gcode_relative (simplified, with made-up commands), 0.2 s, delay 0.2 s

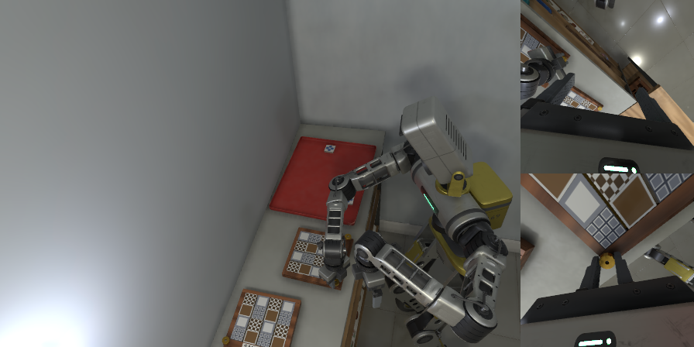R 454 41 43, 0 0 -100, -87 -48 0, 25. L 401 221 298, 0 0 -100, 0 100 0, 110. Base. Camera 649 830 1466, -2 -71 -71, -97 19 -16

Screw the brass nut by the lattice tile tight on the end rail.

T1 G91 G1 X0.4 Y0.0 Z-0.2 A-0.1 B0.0 C-2.3 S38.8
